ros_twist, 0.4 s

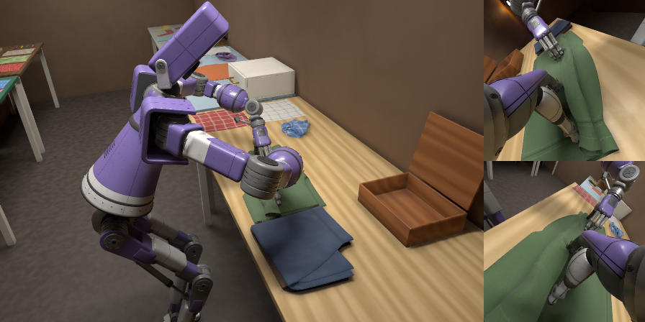R 407 -125 22, 0 1 -100, 1 100 1, 96, tips 15 -13 123, 21 105 124, 4 106 125, -13 106 122. L 458 144 21, 0 0 -100, 1 100 0, 96, tips 15 12 123, 21 -106 124, 4 -106 125, -13 -107 122. Base. Camera -20 -1213 820, 24 84 -49, 95 -31 -5

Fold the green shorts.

right_twist: {linear: {x: -0.075, y: 0.003, z: -0.001}, angular: {x: 0.00, y: 0.00, z: 0.00}}
right_gripper: {position: 0.096}
right_thumb: {thumb_x: 0.000, thumb_y: 0.000, thumb_z: 0.000}
right_index: {index_x: 0.000, index_y: 0.000, index_z: 0.000}
right_middle: {middle_x: 0.000, middle_y: 0.000, middle_z: 0.000}
right_ring: {ring_x: 0.000, ring_y: 0.000, ring_z: 0.000}
left_twist: {linear: {x: -0.073, y: 0.001, z: -0.001}, angular: {x: 0.00, y: 0.00, z: 0.00}}
left_gripper: {position: 0.096}
left_thumb: {thumb_x: 0.000, thumb_y: 0.000, thumb_z: 0.000}
left_index: {index_x: 0.000, index_y: 0.000, index_z: 0.000}
left_middle: {middle_x: 0.000, middle_y: 0.000, middle_z: 0.000}
left_ring: {ring_x: 0.000, ring_y: 0.000, ring_z: 0.000}
cmd_vel: {linear: {x: 0.000, y: 0.000}, angular: {z: 0.000}}
